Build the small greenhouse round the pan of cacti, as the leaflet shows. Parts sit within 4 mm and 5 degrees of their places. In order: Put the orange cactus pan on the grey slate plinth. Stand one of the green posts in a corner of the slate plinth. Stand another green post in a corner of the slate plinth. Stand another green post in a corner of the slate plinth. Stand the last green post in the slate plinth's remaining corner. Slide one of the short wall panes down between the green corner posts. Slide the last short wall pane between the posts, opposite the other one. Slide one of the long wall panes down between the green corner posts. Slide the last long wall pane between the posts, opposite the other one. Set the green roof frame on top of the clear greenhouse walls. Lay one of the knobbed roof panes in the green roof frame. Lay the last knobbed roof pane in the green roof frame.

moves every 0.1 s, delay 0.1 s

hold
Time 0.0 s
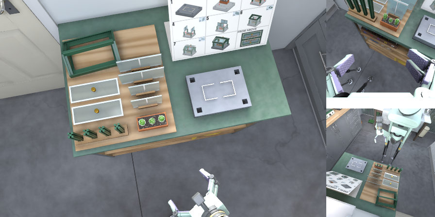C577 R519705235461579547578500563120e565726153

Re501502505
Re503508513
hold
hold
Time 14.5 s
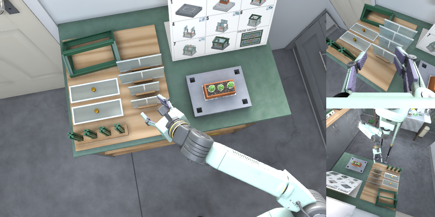C577 R491712298453567558577499563069e599682222

R462492484500518501500e460496549
R462492484500518501500e451497551
R463492484501518501500e442498551
R466493485501517501500e440498544
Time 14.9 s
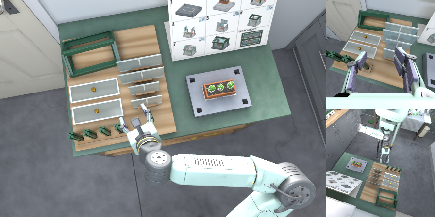C577 R475708291469566569591500541069e583680242

R472495487500514500500e445499533
R479496490500510500500e457496520
R487497494500506500500
R495498497500503500500
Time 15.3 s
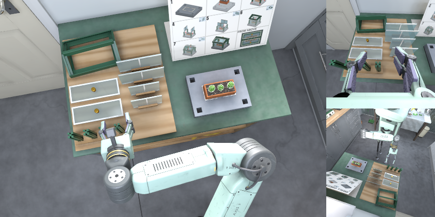C577 R462706286484565574598500521069e560679257

R499500499
hold
hold
hold
R500505501500500500468
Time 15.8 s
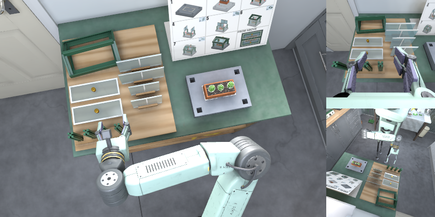C577 R460705285486565574598500518069e557677257

R500512502
R499521504
R499530505
R499536505
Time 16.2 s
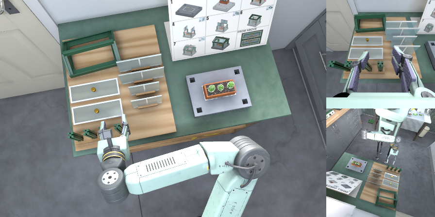C577 R460710286486565574598500518054e557679258

R499538505
R499536504
R500531502
R500522501
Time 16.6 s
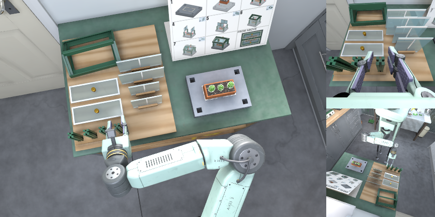C577 R460726288486565575598500518037e557685261

R500514500
R500506499
hold
R500500500
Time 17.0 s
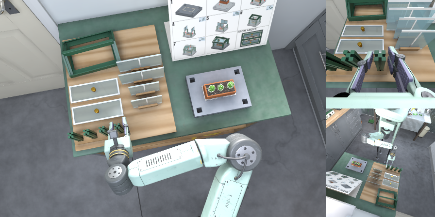C577 R460733288486565575598500518037e557688262

hold
hold
R500500500500500500473
hold
hold
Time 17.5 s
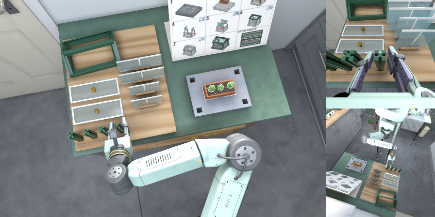C577 R460733288486565574598500518033e557688262

hold
hold
hold
hold
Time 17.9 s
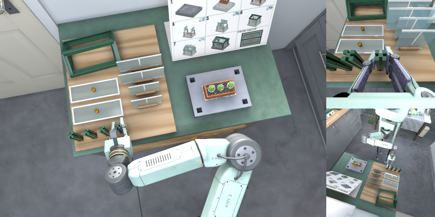C577 R460733288486565574598500518019e557688262

hold
R500497500
R500491500
R500486501
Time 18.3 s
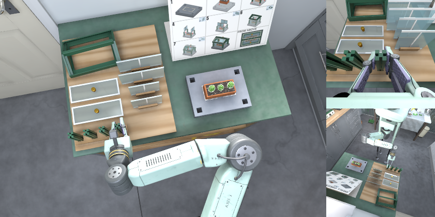C577 R460732288486565574598500518019e557688262

R501485501
R507486503
R516486507
R525486513501500501500
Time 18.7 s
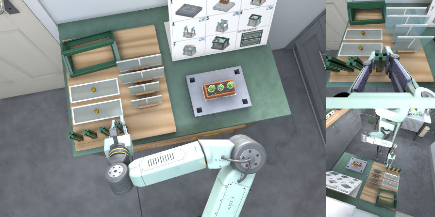C577 R462726290486565574598500518019e559686260

R535484518
R541482520501500501500
R543483521501500501500
R544484522501500501500
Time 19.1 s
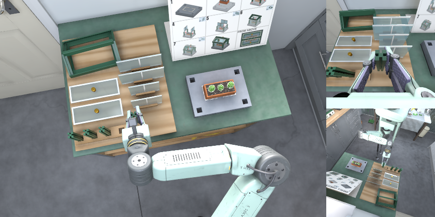C577 R478719297485564575598502518019e575688252

R544485522501500501500
R545485523501500501500
R546485523501500501500
R546487523502500501500
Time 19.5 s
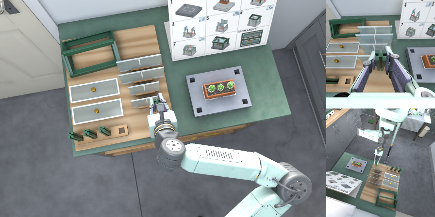C577 R498712307483563576598503519019e591694239

R545489523502501501500
R545490523501501502500
R546490523
R547492523501500501500
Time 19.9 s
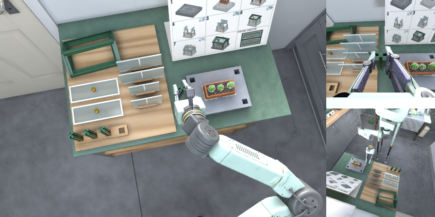C577 R518707317482562577598505518019e601700228

R547493523502500501500
R547495524
R548498524501501501500
R546501523501500502500
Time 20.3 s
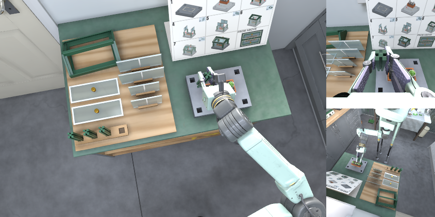C577 R539705327481560578598506519019e606706221

R548503523
R546507523502500501500
R545512523502501501500
R543518521
